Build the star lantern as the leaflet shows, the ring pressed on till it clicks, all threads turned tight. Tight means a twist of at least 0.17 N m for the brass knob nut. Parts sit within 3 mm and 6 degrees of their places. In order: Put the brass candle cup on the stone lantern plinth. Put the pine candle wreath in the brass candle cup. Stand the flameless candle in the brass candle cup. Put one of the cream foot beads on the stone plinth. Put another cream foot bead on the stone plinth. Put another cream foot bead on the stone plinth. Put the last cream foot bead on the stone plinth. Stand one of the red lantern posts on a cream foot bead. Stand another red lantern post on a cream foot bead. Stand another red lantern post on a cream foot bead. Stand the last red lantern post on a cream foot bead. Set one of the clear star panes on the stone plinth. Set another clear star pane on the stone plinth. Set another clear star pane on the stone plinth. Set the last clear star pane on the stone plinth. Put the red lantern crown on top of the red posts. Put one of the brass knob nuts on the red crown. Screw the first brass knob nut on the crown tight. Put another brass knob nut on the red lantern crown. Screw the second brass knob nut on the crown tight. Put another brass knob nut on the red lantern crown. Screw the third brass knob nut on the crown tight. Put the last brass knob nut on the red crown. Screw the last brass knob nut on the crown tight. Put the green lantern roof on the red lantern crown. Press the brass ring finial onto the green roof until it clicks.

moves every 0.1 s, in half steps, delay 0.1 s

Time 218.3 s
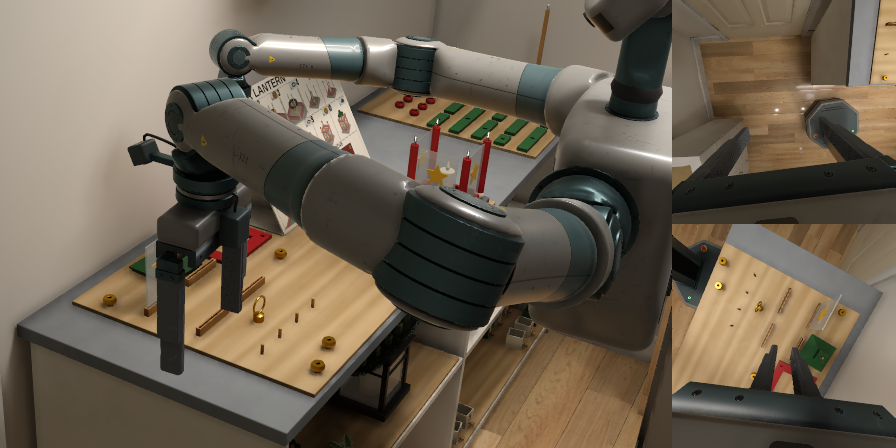C528 R461721676498599486402501522024e543660702 L477673500500600500537500593128e534605437

R388504410496538505500
R410504427498532503500
R435502450499522504500
R465500473500514503500
R487498490500506503500
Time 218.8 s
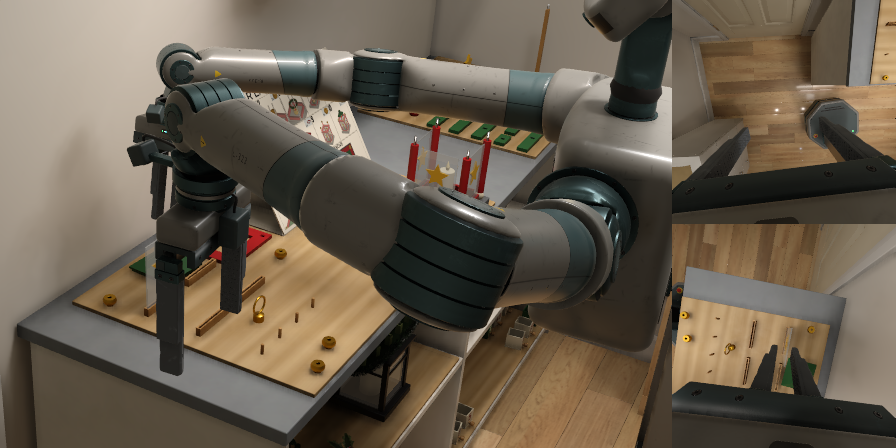C528 R440722659493599485411501545024e530658681 L477673500500600500537500593128e534605437

R498498499
hold
hold
hold
hold
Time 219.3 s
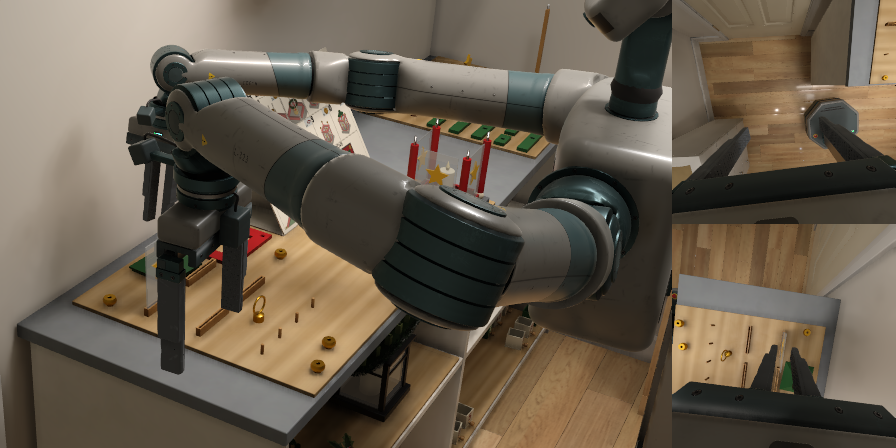C528 R440722659493599485411500545024e529658680 L477673500500600500537500593128e534605437

hold
hold
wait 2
R505498504
hold
hold
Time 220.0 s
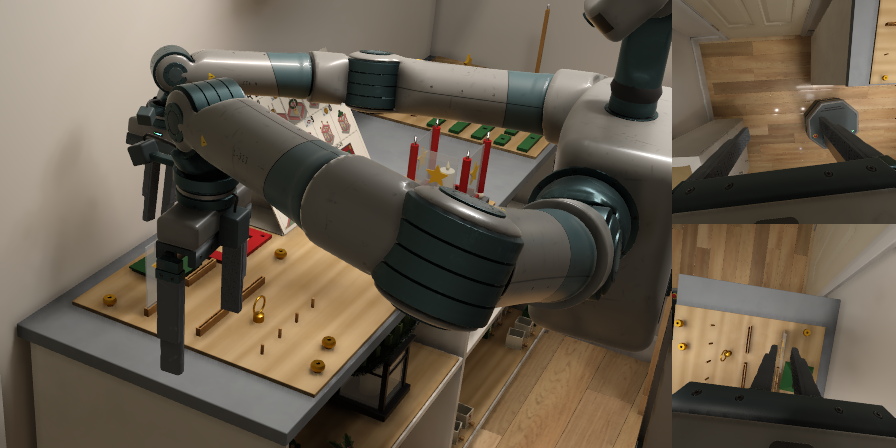C528 R440722659493599485411500545024e530658681 L477673500500600500537500593128e534605437

R506498502
hold
hold
hold
R508514506
R511532509499500502500
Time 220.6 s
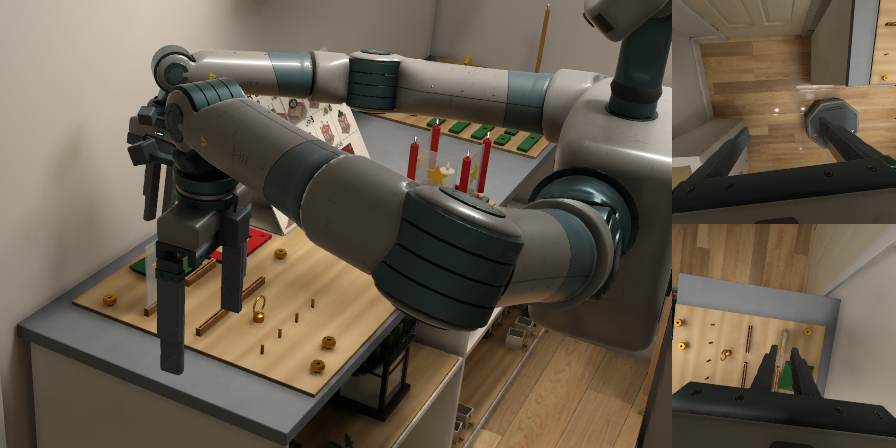C528 R440722659493599485411500545024e530658681 L477673500500600500537500593128e534605437

R513552510
R509558507
R506554505
R504548501
R504536501
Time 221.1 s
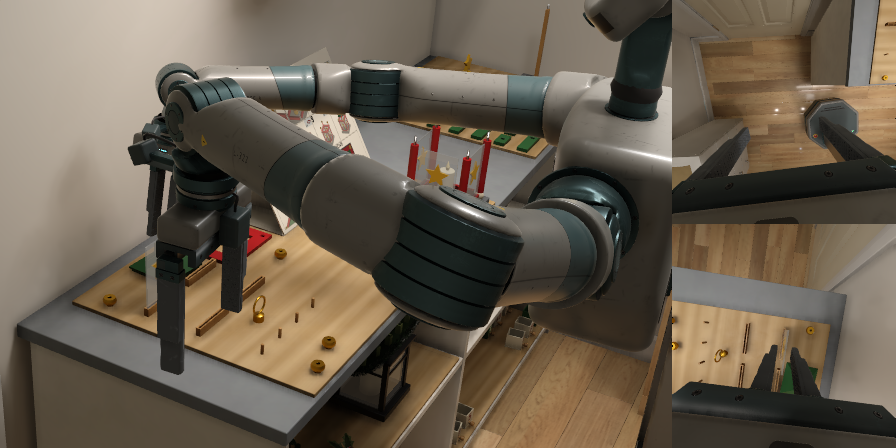C528 R441733661492598484411500545024e531665682 L477673501500600500537500593128e534605437

R503526500
R504514501
hold
R504500501
hold
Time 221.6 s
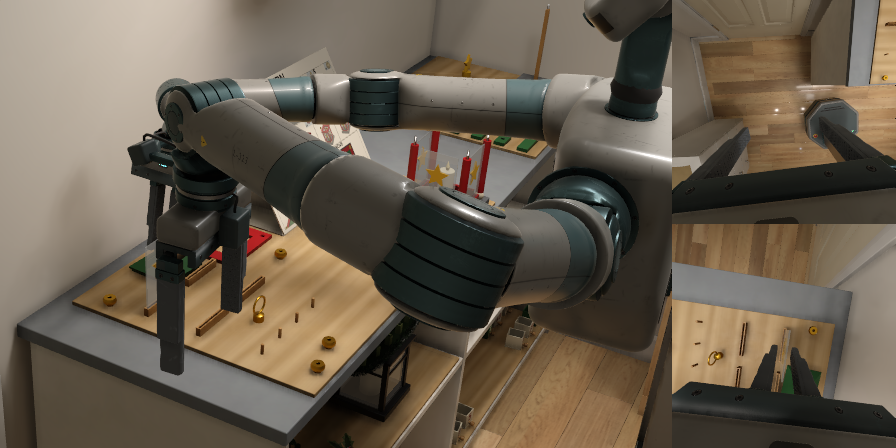C528 R441737660492598485411500545024e531667682 L477673500500600500537500593128e534605437

R503498500500500500475
hold
hold
hold
hold
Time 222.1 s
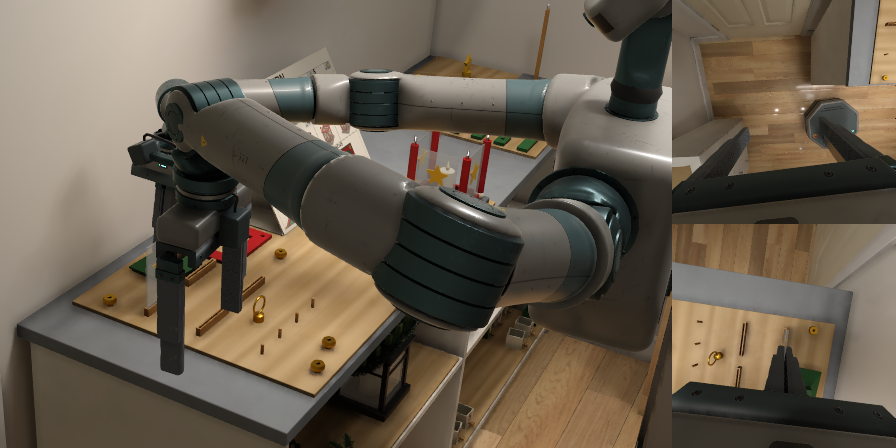C528 R441738660492599485411500545001e531667681 L477673500500600500537500593128e534605437

hold
R506472502
R508448503
R513424510500498500500
R522418517500494500500
R542416538500488500500
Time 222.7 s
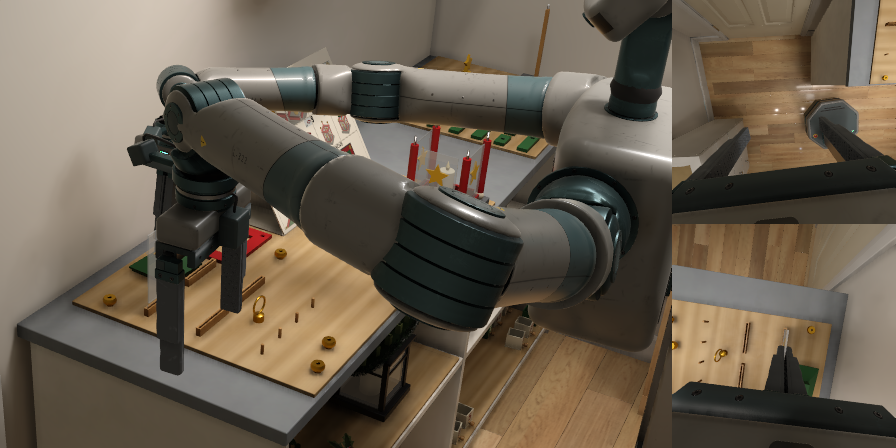C528 R442728661492599485410500544001e532662685 L477673500500600500537500593128e534605437

R564420555500480500500
R591432581498472499500
R612446597498466499500
R625458610498462499500
R630462614498462499500
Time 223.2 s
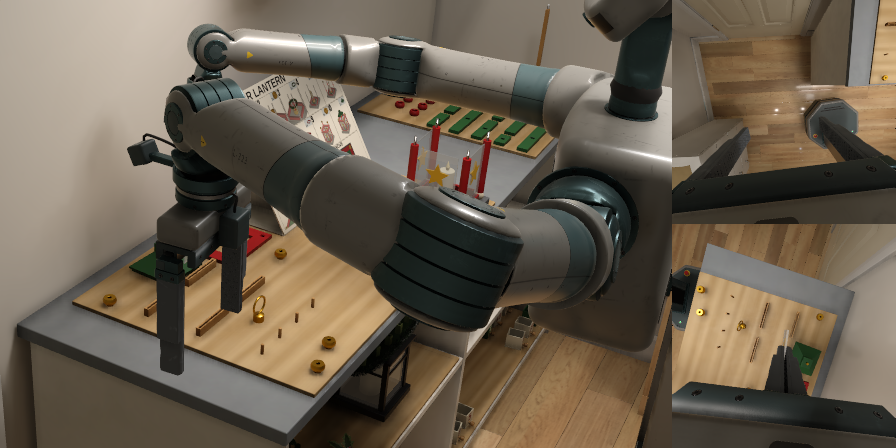C528 R459715677495599484404499527001e546657706 L477673501500600500537500593128e534605437

R631464615498460499500
R631464612498460499500
R631464615498460499500
R631464615500460497500
R631464615500460497500
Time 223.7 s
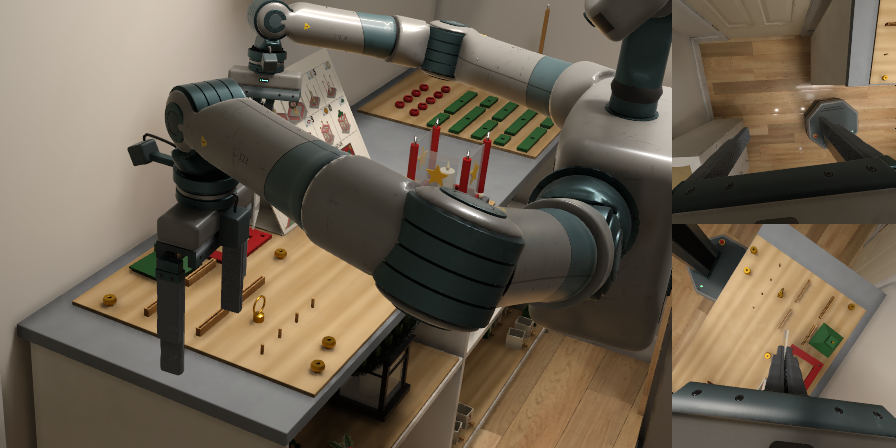C528 R486707700500598482400499499001e569655725 L477673500500600500537500593128e534605436

R631464615501460498500
R631464615500460500500
R628464615500460500500
R628464615498460499500
R630464614500460497500
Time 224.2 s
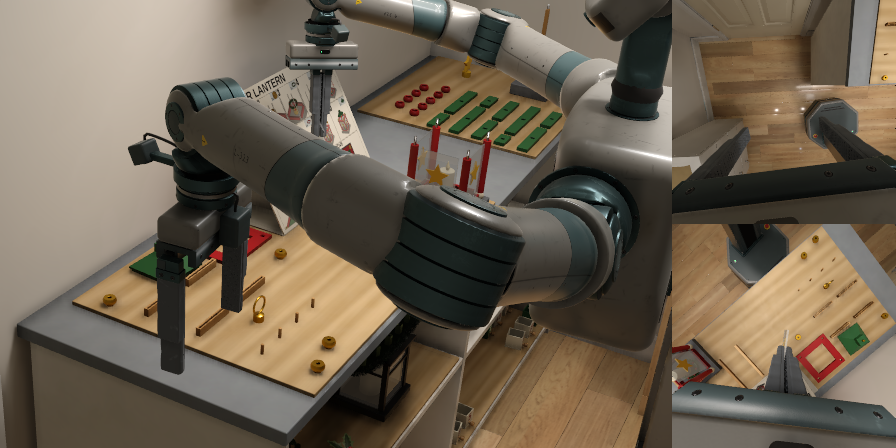C528 R512700724504598483404499471001e592652736 L477673501500600500537500593128e534605437

R628464612501462498500e598472528
R628464612501462498500e597462522 Le496494505
R628464612500462500500e593462517
R630464614500460500500
R628464612500460500500
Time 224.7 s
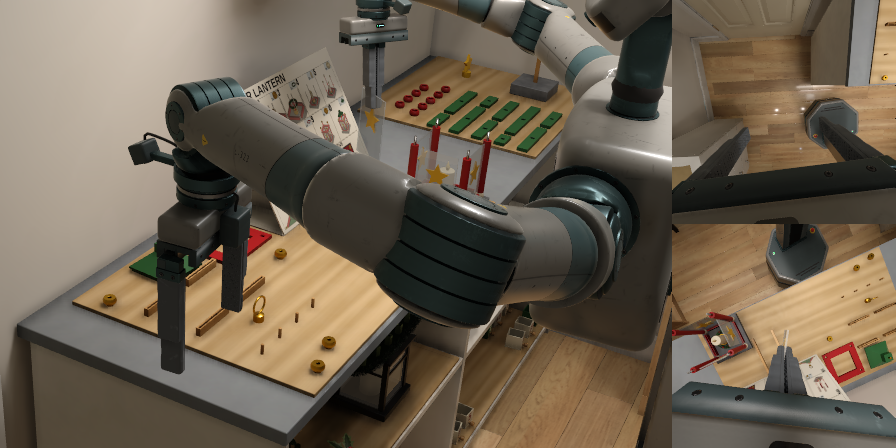C528 R538693748509598485416500445001e613645741 L477673501500600500537500593128e534605437

R627464614501460498500
R627464614501460498500
R627464614501460498500e558480500
R628464612501460498500e558468497
R628468612501460498500e555464495
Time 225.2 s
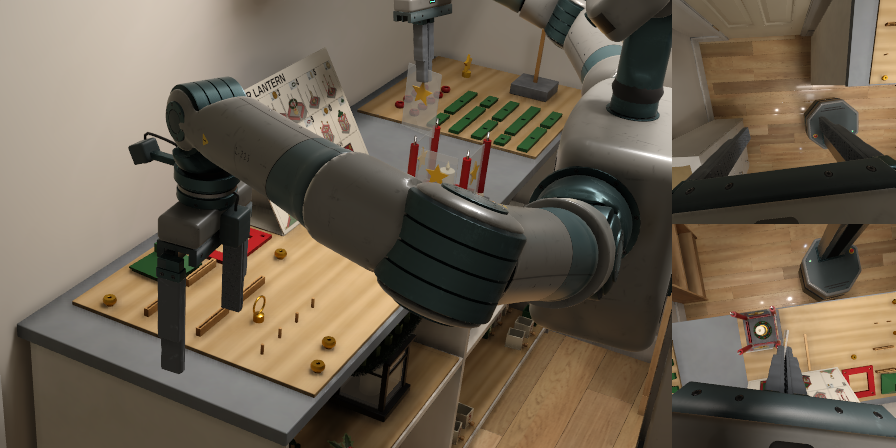C528 R564686772513598488435499424001e628642741 L477673501500600500537500593128e534605437

R625488610502462501500e548476497
R615518602502464501500
R587570578503474500500
R553616549501482498500
R524650524
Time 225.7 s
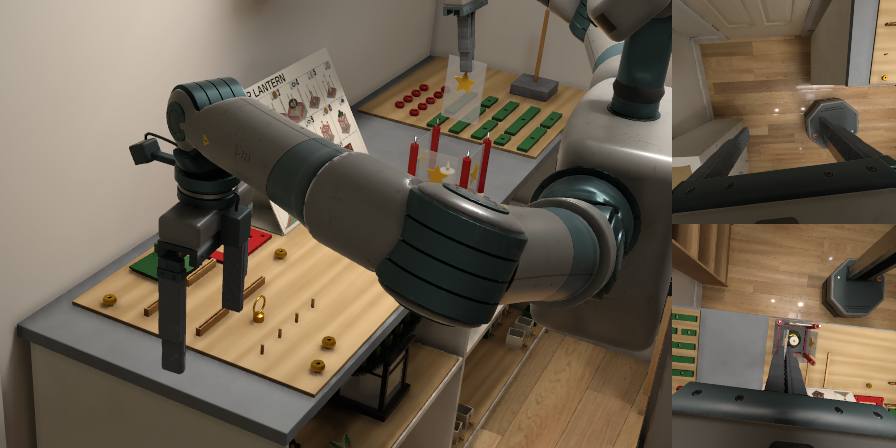C528 R585693791515598491453499412001e637642741 L477673501500600500537500593128e534605437

R509662507
R504646501
R502620497
R502580497
R501550496
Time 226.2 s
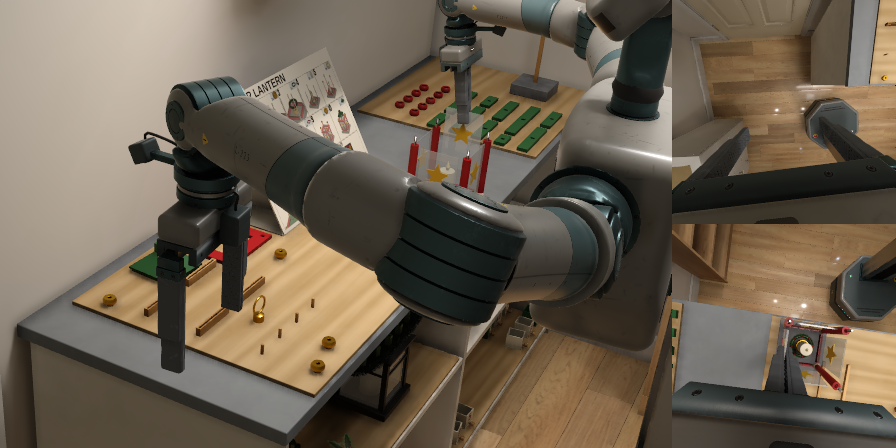C528 R586723792516598491455499411001e639649741 L477673501500600500537500593128e534605437

R500528497502500501500
R500518497
hold
hold
hold
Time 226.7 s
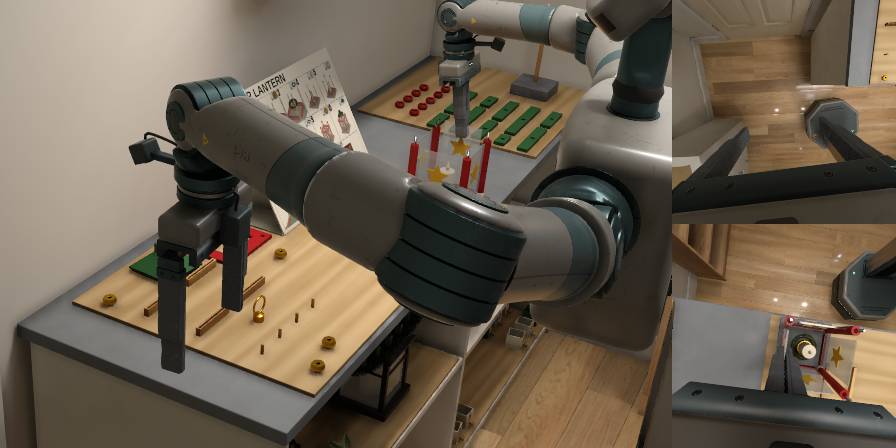C528 R586727792516598492455500411001e639650741 L477673501500600500537500593128e534605437

hold
hold
hold
R501496496
R499496494
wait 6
R501500498
R501502498
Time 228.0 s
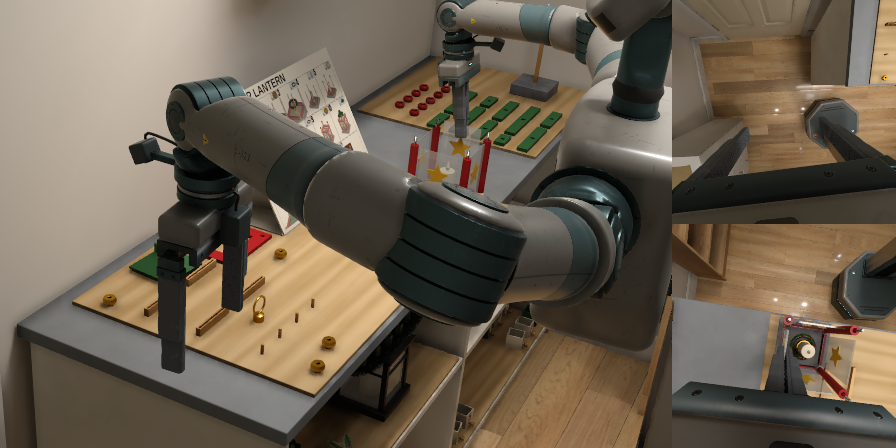C528 R586727791516598492455500411001e639650741 L477673501500600500537500593128e534605437

hold
R501500498
R501502498
R501506498
R501508498
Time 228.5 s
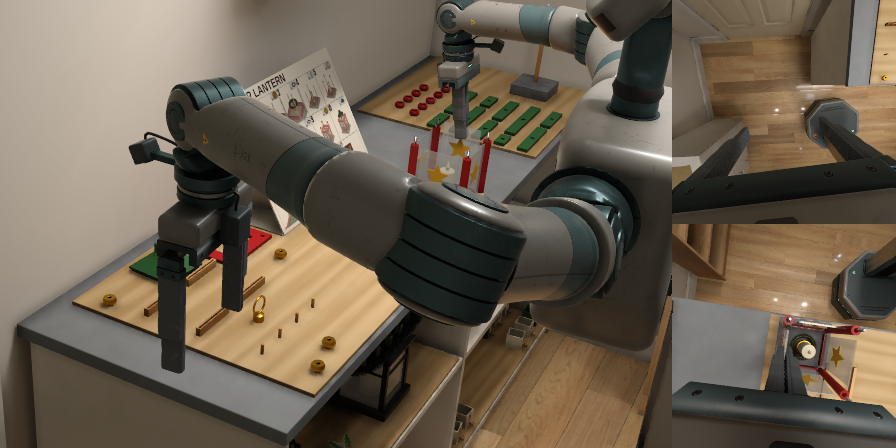C528 R586728791516598492455500411001e638650741 L477673501500600500537500593128e534605437

R501510498
R501512498
R502514497
R502514497
R502514497
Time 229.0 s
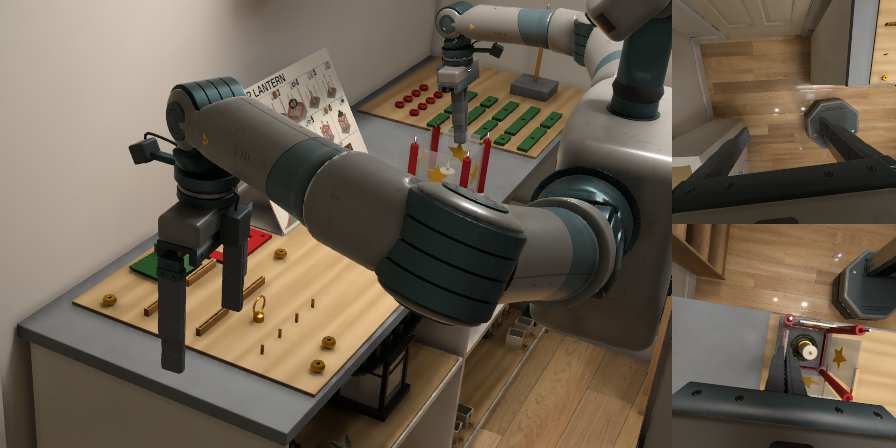C528 R586731791516598492455500411001e638651741 L477673501500600500537500593128e534605437

R501510498
hold
hold
R501500498502500501511
hold
hold
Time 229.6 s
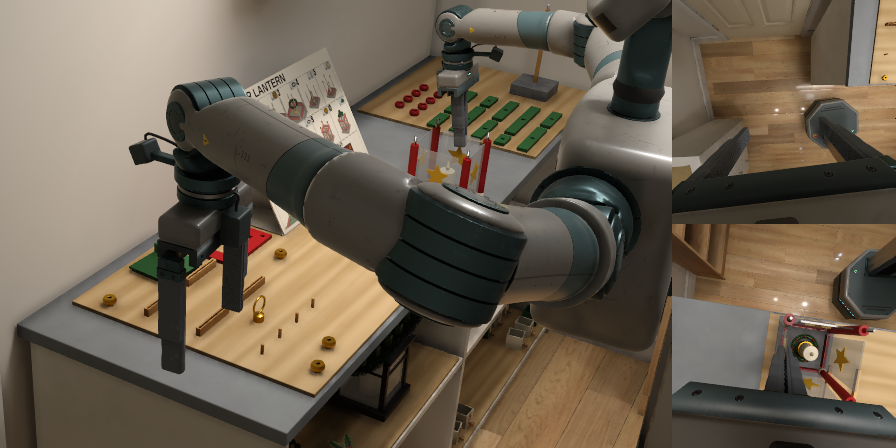C528 R586732791516598492455500411012e638651741 L477673501500600500537500593128e534605437

hold
R502492497
R502466497
R498434496
R490398487500494500500
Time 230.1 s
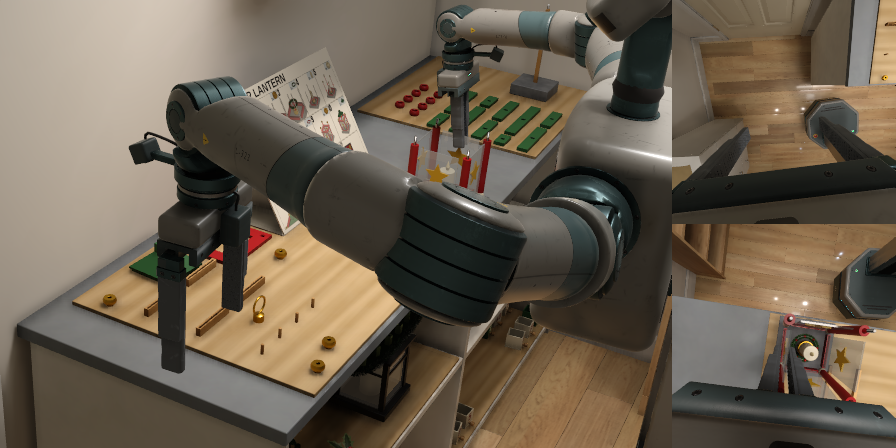C528 R586730791515599492455500411012e639650741 L477673501500600500537500593128e534605437

R475382473500486500500
R445406444500470503500
R413448417502456504531
R389484396501446506500e465492503
R379500388501440506500e453492502
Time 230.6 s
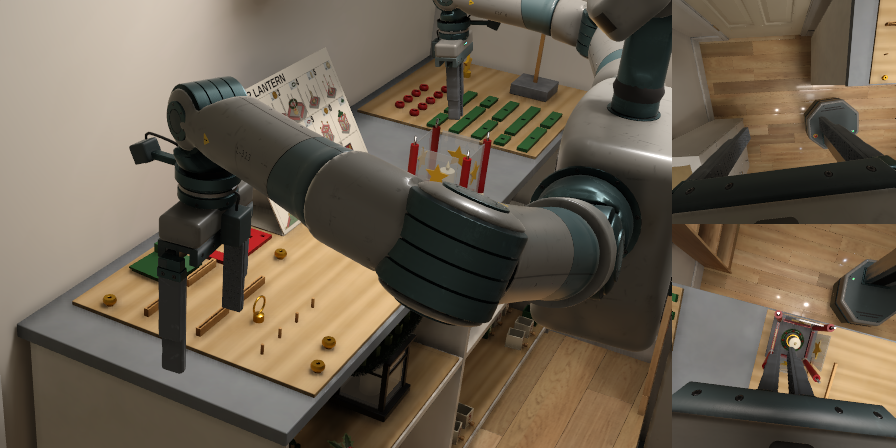C528 R576713782515599496471500404030e638647741 L477673501500600500537500593128e534605437

R377504384499440507500
R378504383499440507500
R378504383498440509500
R378504383497440508500
R378504383497438508500
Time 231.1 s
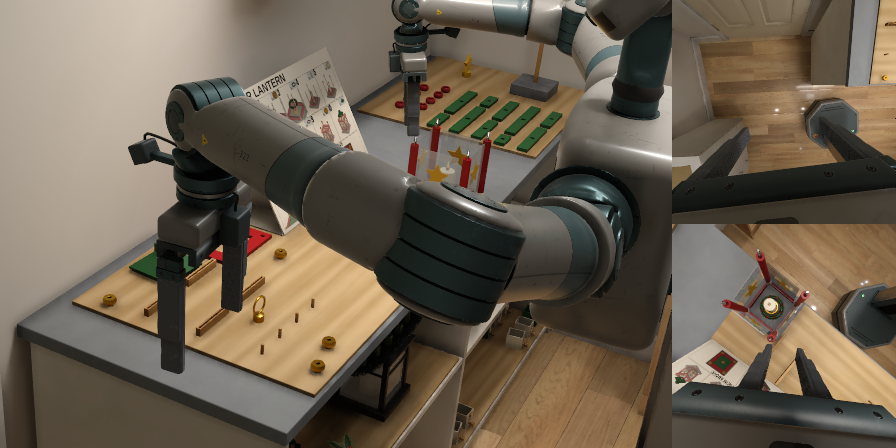C528 R550714759511599502514501401043e625646742 L477673501500600500537500593128e534605437

R376504383497438508500e398496491
R377504384497438508500
R377506384495440506500
R376510386495440506500
R374516389495442506500
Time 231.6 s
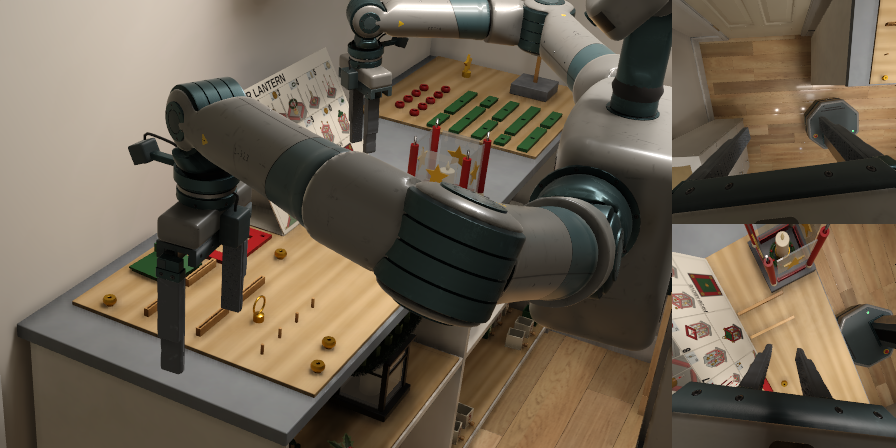C528 R524715735505600503555500417043e603646739 L477673501500600500537500593128e534605437

R370522394495442506500
R369530401495444506500
R368546415496448505500e366524444
R369564434496456505500e371528438
R381590468498468503500
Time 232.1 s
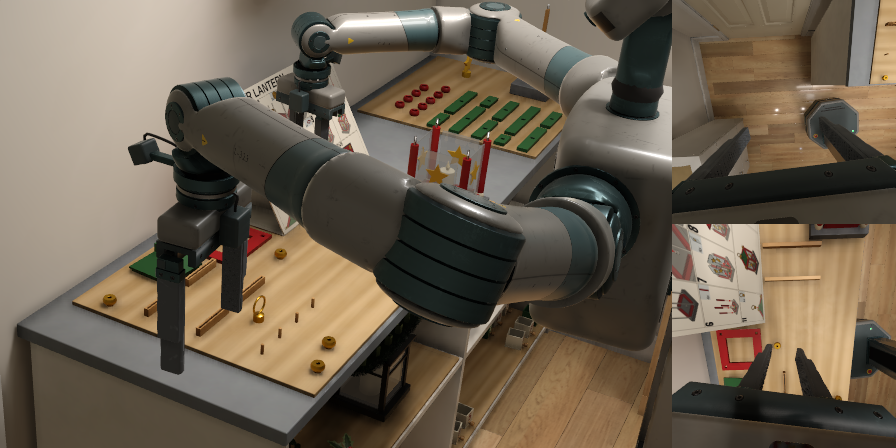C528 R497722715501600501584500445043e577650730 L477673501500600500537500593128e534605437

R396612500498482503500
R418626525
R438630531
R463612525
R482584516
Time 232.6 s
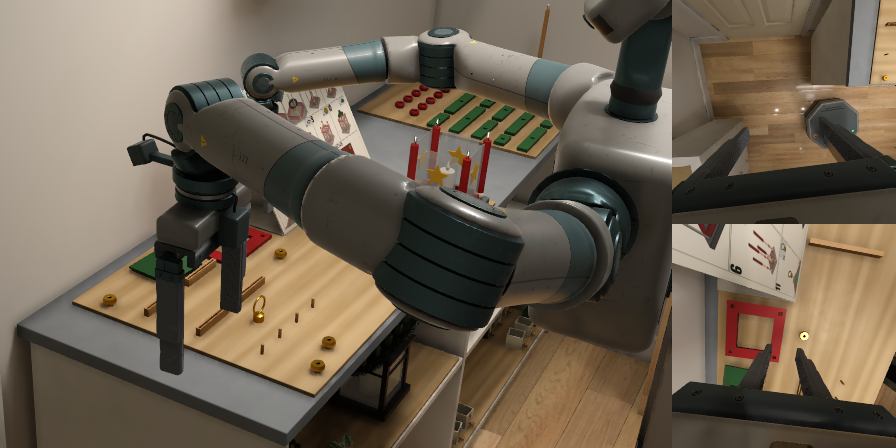C528 R477745715501600499589499455043e560663717 L477673501500600500537500593128e534605437

R495548509
hold
hold
hold
hold
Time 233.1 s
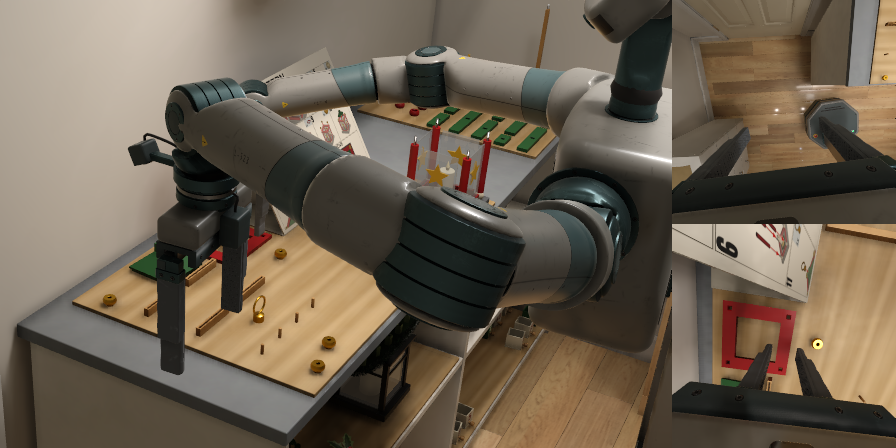C528 R475754716500600500589500455043e559667716 L477673500500600500537500593128e534606437

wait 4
R503498502
hold
hold
hold
R503518502
R503538502
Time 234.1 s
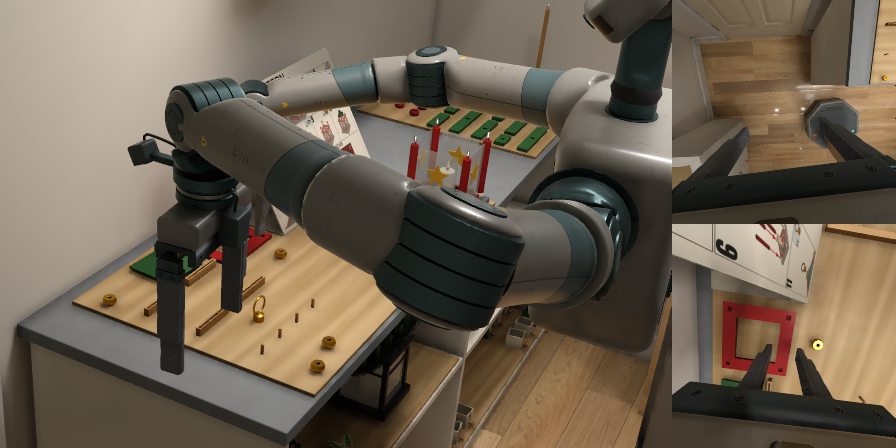C528 R475754716500600500589500455043e559667716 L477673500500600500537500593128e534605437

R504552501
R502552501
R503542500
R503530500
R503516500
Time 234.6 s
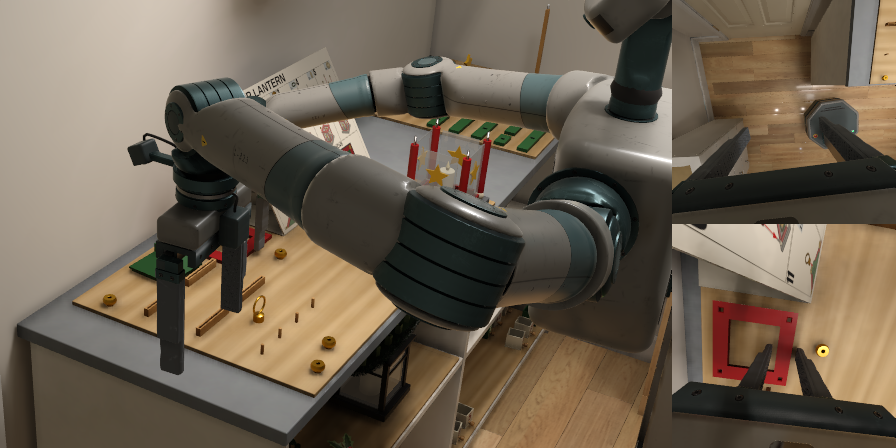C528 R475764716500600500589500454043e557672713 L477673500500600500537500593128e534605437

hold
hold
hold
R502498501500500500477
hold
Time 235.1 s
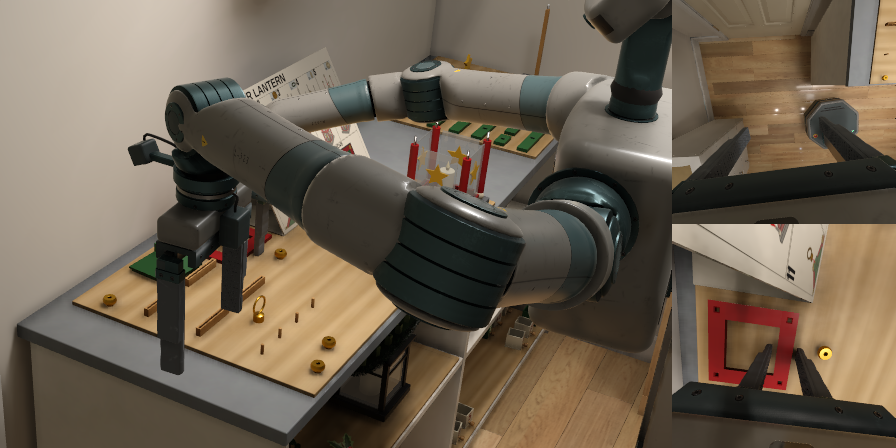C528 R475765716500600500589500455041e557673713 L477673500500600500537500593128e534606437

hold
R503498500
hold
R503498500500500500493
R504498501500500500504
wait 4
R515474497
R533446493
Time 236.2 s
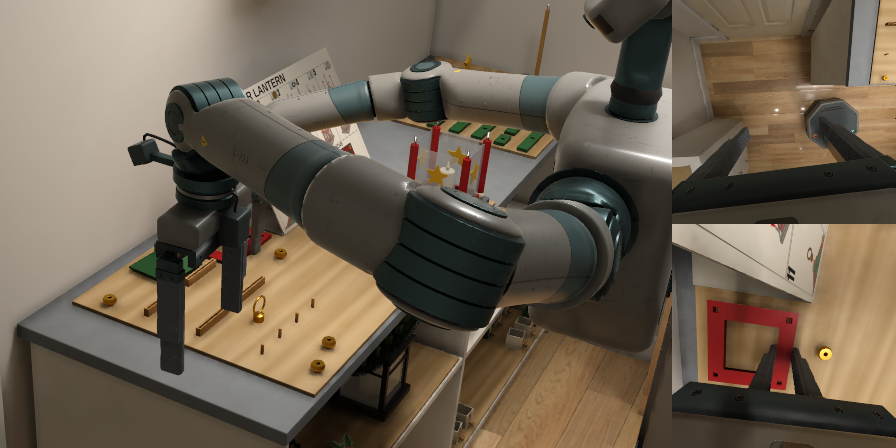C528 R476765716500600500589500455027e558673714 L477673500500600500537500593128e534606437

R564418486
R594404480
R618400475
R629402474
R634404478
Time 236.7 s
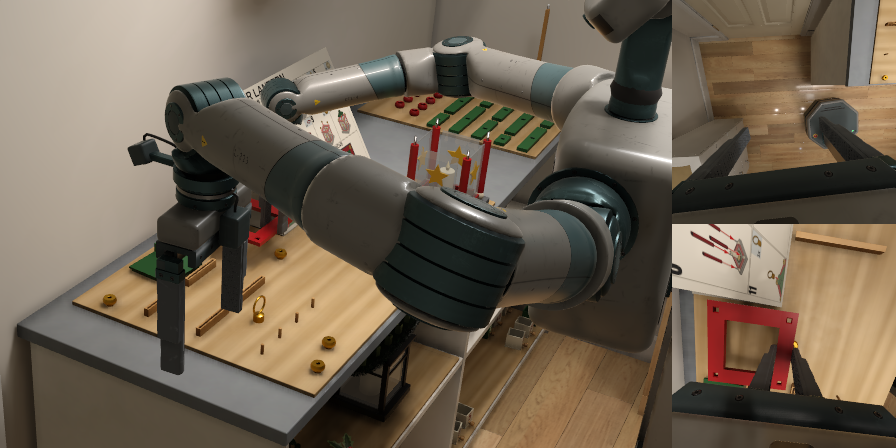C528 R494747712499600501589501455027e576662728 L477673501500600500537500593128e534606437

R635406483
R638412501e617450548
R640416518
R640424538
R638434557
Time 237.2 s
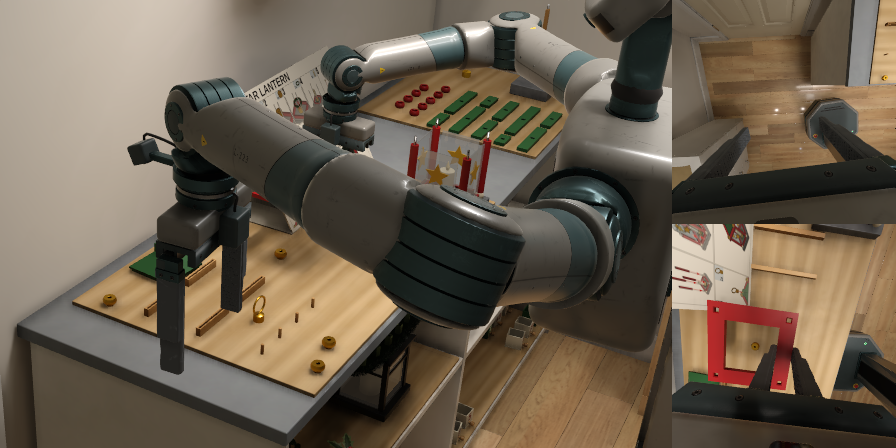C528 R521729713499600500589501455027e602652739 L477673501500600500537500593128e534605437

R633442573
R629450588497500498500
R623456599
R619462605
R614468611
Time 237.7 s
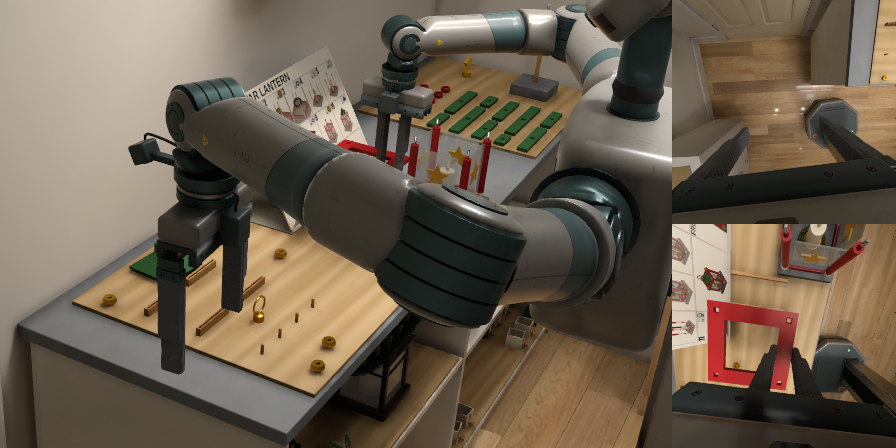C528 R547719731500600499589499455027e632649741 L477673501500600500537500593128e534605437

R610472616501500498500
R607474619
R606476621
R606478621501500498500
R605478622
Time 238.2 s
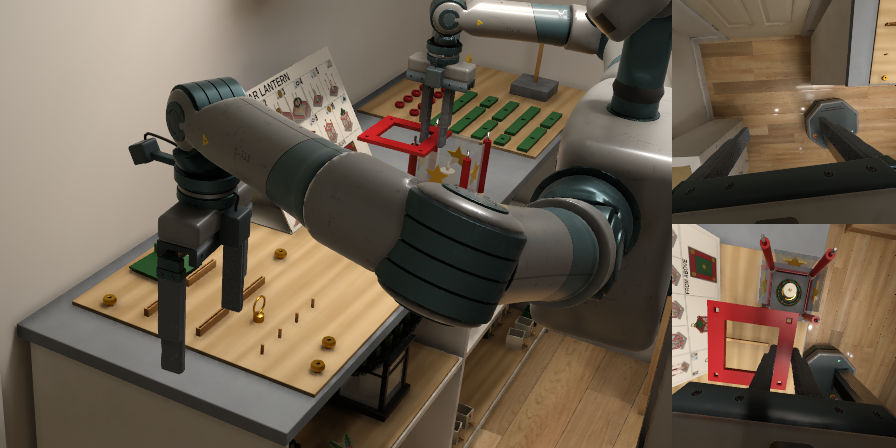C528 R569714756500600498589499455027e652648738 L477673501500600500537500593128e534605437

R603478621
R600482616
R583494595
R561510568
R536518538
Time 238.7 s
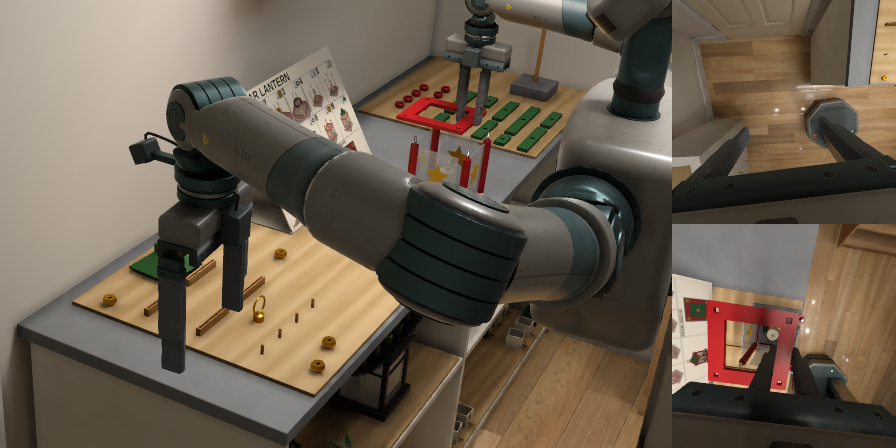C528 R588712778501600498589498455027e661647736 L477673501500600500537500593128e534605437

R515520517
R505516504
R501514498
hold
hold
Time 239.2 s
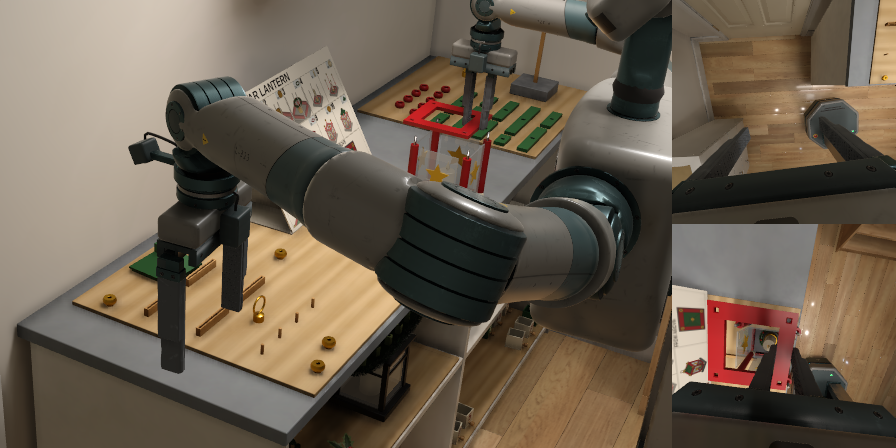C528 R590716780501600499589498455027e661648736 L477673501500600500537500593128e534605437

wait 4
R500498497
R498496496
hold
hold
hold
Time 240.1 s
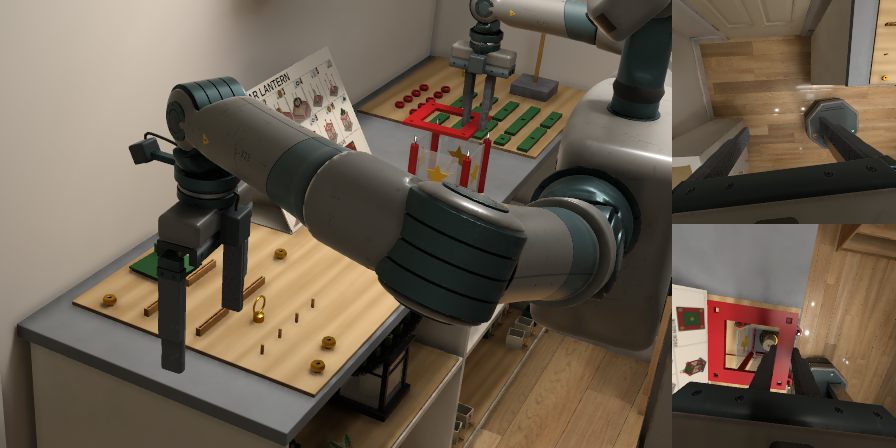C528 R589716780501600499589498455027e661648736 L477673501500600500537500593128e534605437

R502498497
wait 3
R506500482
R511504466
R516506457
R517506455
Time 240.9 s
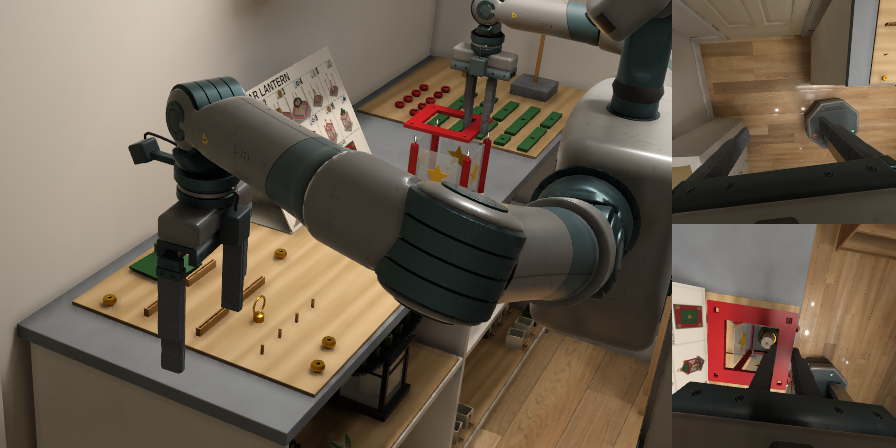C528 R591717776501600499589498455027e664647735 L477673501500600500537500593128e534605437

R512508469
R506508482
hold
hold
R501504498
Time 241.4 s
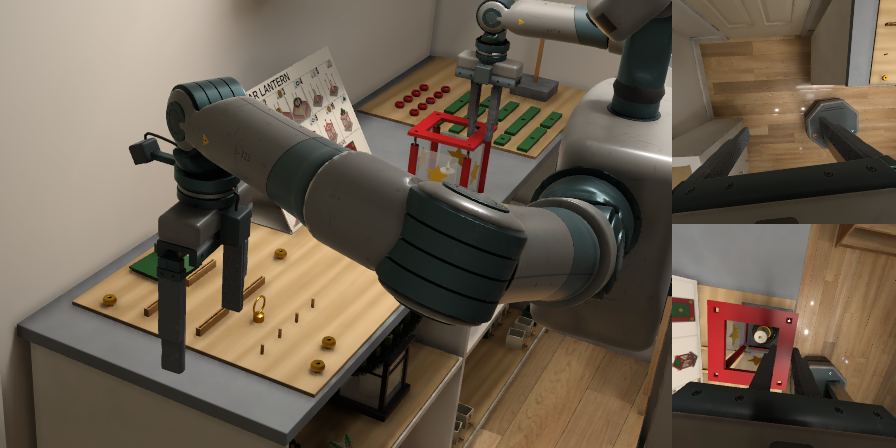C528 R592719772501600499589498455027e667647734 L477673501500600500537500593128e534605437

R502506497
R502510497
R501512498
R501516498
R500520500
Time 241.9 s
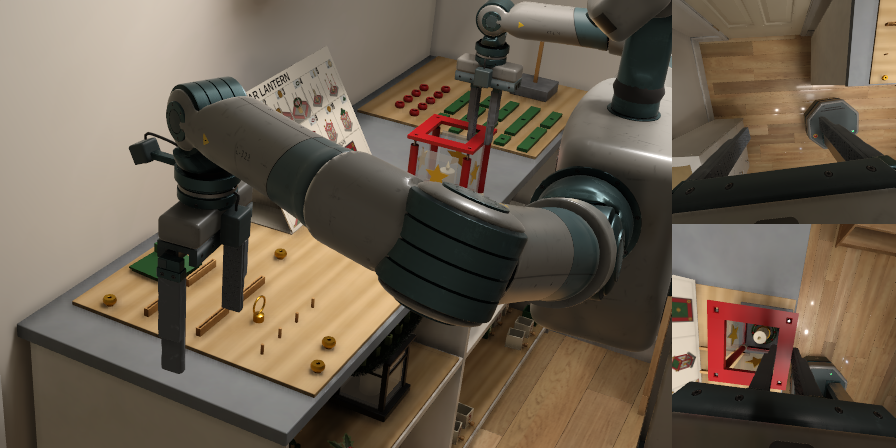C528 R592721772501600499589498455027e667647734 L477673501500600500537500593128e534605437

R501520498
R501518498
R501514498
hold
hold
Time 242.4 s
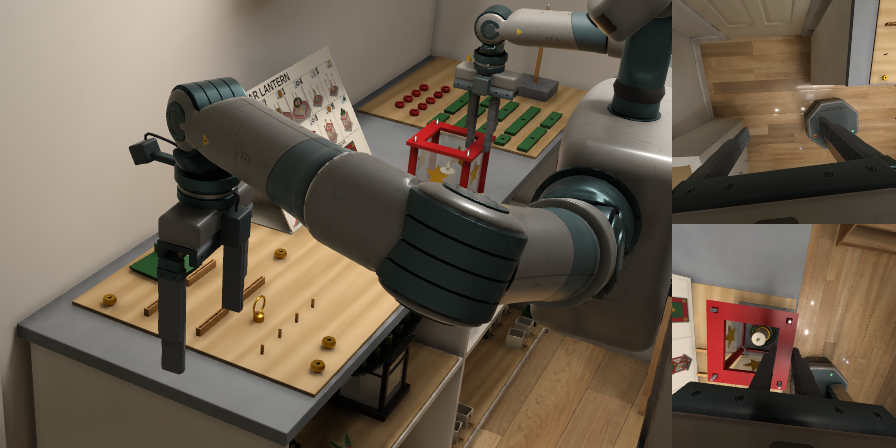C528 R592725772501600499589498455027e666647734 L477673501500600500537500593128e534605437

hold
hold
R503500500499500502510
R503500500499500502509
R503494500
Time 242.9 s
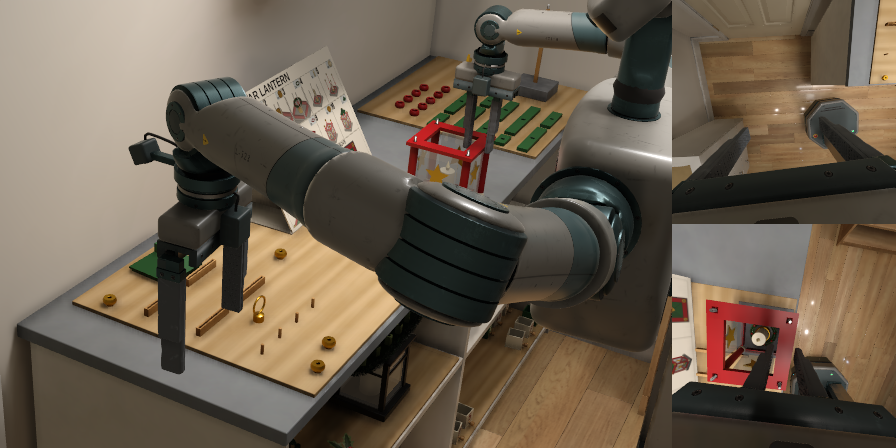C528 R592725772501600498589499455036e666647734 L477673501500600500537500593128e534605437

R501466498
R495436494500498500500
R469414478500486500500
R438414459500472500500
R404454438502458501500
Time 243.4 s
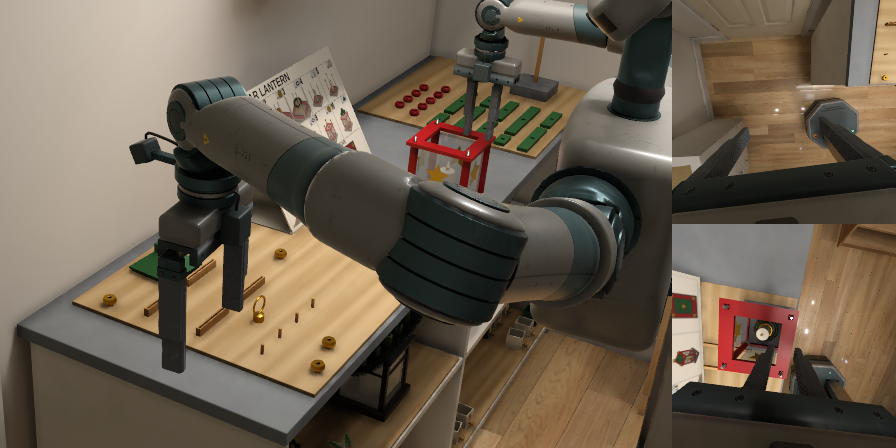C528 R588714769500600498592499460036e664647734 L477673501500600500537500593128e534605437

R382502426503448500500
R370542419501444498500
R369558418500442500500
R368562415499442502500
R370562416499442502500e382524518
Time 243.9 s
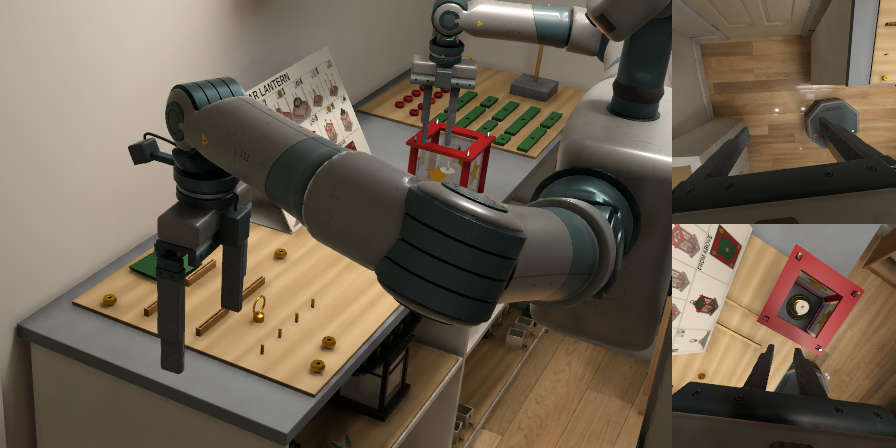C528 R562720754501600499600499498036e645650740 L477673501500600500537500593128e534605437

R370562416500442503500e376524513
R370562416500442503500e368524506
R369562418502444501500
R369562418502444501500
R367562417499444502500
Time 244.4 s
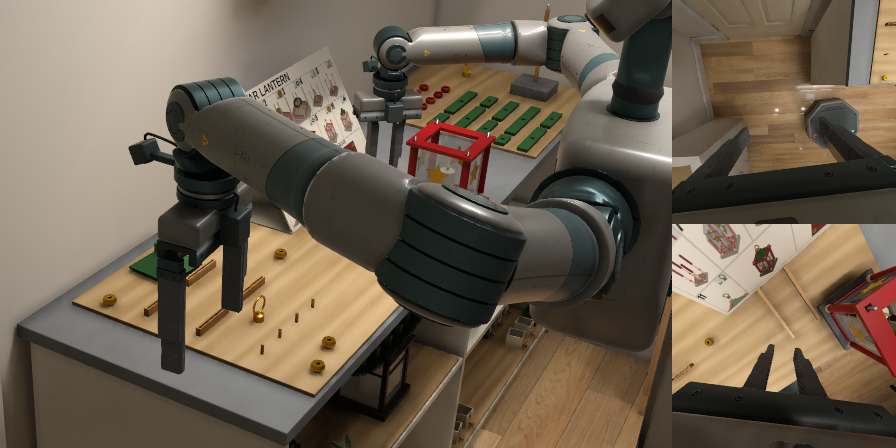C528 R534733737501600500592499538036e618656741 L477673501500600500537500593128e534605437

R369562418499442502500
R370562416499442502500
R370562416500442503500
R373560419500444503500
R381556425500448503500
